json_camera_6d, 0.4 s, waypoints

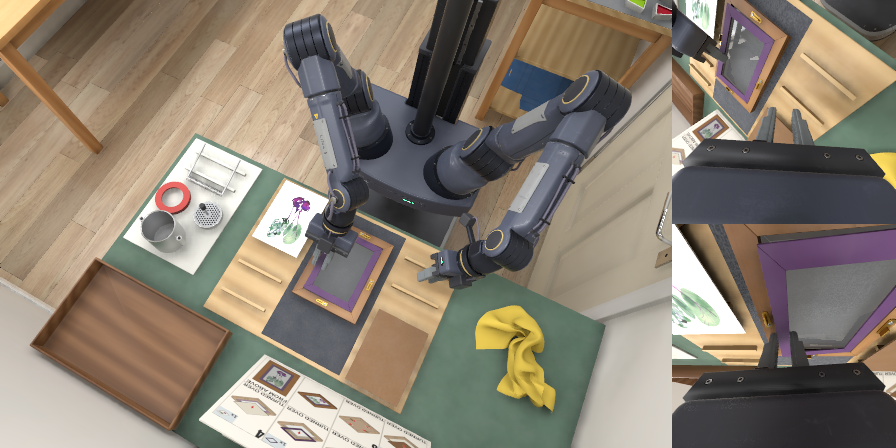R -38 93 1116, -29 71 64, 89 45 -10, 16. L 207 120 1027, -51 33 79, 86 17 48, 22. Base. Camera 1113, 0 -37 -93
{"right": {"position": [-0.038, 0.093, 1.116], "rotation": [0.362, -0.543, 0.758, 0.886, 0.454, -0.097], "gripper": 0.016}, "left": {"position": [0.207, 0.120, 1.027], "rotation": [-0.021, -0.928, 0.372, 0.858, 0.175, 0.483], "gripper": 0.022}, "base": [0.000, 0.000, 0.000]}

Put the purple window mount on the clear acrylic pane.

{"right": {"position": [-0.038, 0.095, 1.120], "rotation": [0.369, -0.543, 0.754, 0.885, 0.453, -0.107], "gripper": 0.027}, "left": {"position": [0.206, 0.120, 1.027], "rotation": [-0.017, -0.927, 0.375, 0.858, 0.178, 0.481], "gripper": 0.022}, "base": [0.000, 0.000, 0.000]}
